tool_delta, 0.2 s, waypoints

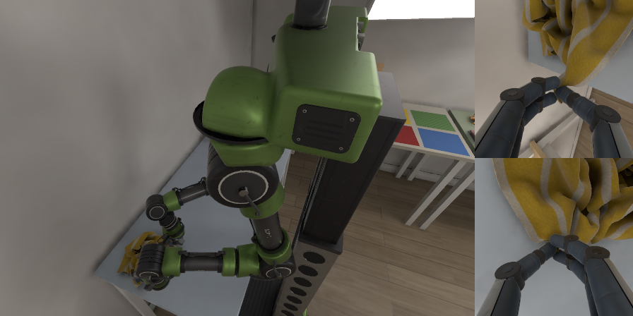R -274 908 493, -20 98 8, -91 -22 35, 0, tips 0 -5 146, 12 4 147, -12 5 147. L -337 839 323, -66 71 25, 66 70 -25, 0, tips 0 10 144, 12 -1 146, -12 -2 145. Base. Camera 1760, 0 66 75, 100 0 0

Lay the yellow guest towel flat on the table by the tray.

R485502477483500500500t500528482i500479488m500479488 L502500499500500500500t500476486i500519489m500518490
